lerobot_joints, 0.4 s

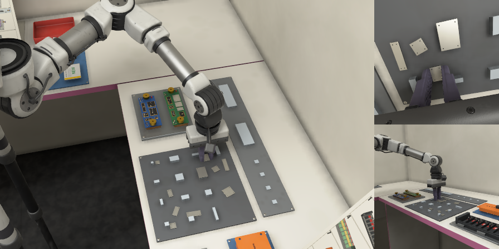R joints -40 99 109 109 88 69 26, 697 -97 13, 0 0 -100, -100 6 0, 17. Torso joints 664. Base. Camera 389 -861 1018, 21 65 -73, 95 -31 0
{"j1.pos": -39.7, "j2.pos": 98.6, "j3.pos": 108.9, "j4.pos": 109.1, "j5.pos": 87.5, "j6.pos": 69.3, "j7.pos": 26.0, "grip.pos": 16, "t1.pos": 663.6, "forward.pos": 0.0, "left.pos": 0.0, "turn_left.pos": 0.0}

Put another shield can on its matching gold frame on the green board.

{"j1.pos": -43.6, "j2.pos": 101.8, "j3.pos": 105.5, "j4.pos": 111.3, "j5.pos": 84.0, "j6.pos": 71.3, "j7.pos": 28.4, "grip.pos": 0, "t1.pos": 663.6, "forward.pos": 0.0, "left.pos": 0.0, "turn_left.pos": 0.0}
